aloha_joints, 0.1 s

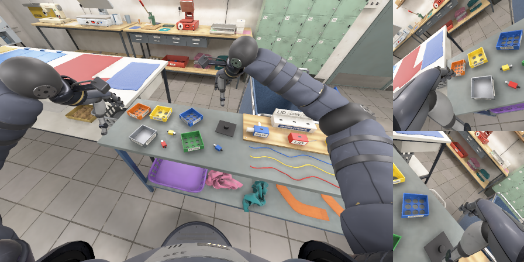R joints 84 30 -66 96 -125 90 -127, 612 -99 1070, 0 0 -100, 100 8 0, 96, tips 15 -12 123, 21 106 124, 4 106 125, -13 107 122, -28 104 102. L joints 54 62 -27 128 64 -101 48, 467 288 1074, 0 0 -100, -100 -3 0, 96, tips 15 25 115, 21 -116 118, 4 -118 118, -13 -119 115, -28 -115 94. Torso joints 678. Camera 128 0 1387, 66 0 -75, 0 -100 0
[0.945, 1.082, -0.478, 2.240, 1.110, -1.764, 0.839, 1.00, 0.015, 0.025, 0.115, 0.021, -0.116, 0.118, 0.004, -0.118, 0.118, -0.013, -0.119, 0.115, -0.028, -0.115, 0.094, 1.464, 0.522, -1.156, 1.670, -2.177, 1.576, -2.209, 1.00, 0.015, -0.012, 0.123, 0.021, 0.106, 0.124, 0.004, 0.106, 0.125, -0.013, 0.107, 0.122, -0.028, 0.104, 0.102, 0.678]

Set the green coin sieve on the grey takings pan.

[1.015, 0.952, -0.651, 2.266, 0.983, -1.815, 0.992, 1.00, 0.015, 0.021, 0.118, 0.021, -0.111, 0.122, 0.004, -0.113, 0.121, -0.013, -0.113, 0.118, -0.028, -0.111, 0.098, 1.407, 0.539, -1.174, 1.596, -2.185, 1.441, -2.337, 1.00, 0.015, -0.012, 0.123, 0.021, 0.106, 0.124, 0.004, 0.106, 0.125, -0.013, 0.107, 0.122, -0.028, 0.104, 0.102, 0.679]
